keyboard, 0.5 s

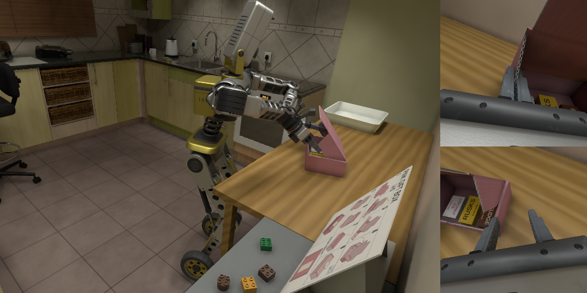R 417 462 998, 77 64 3, 9 -7 -99, 50. L 544 488 1266, 95 13 -28, -29 -1 -96, 2. Base. Camera 611, 3 44 90, 100 -7 0

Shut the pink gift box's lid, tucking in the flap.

R> d40 r70 s12 k12 q3 j22 z2 L> x2
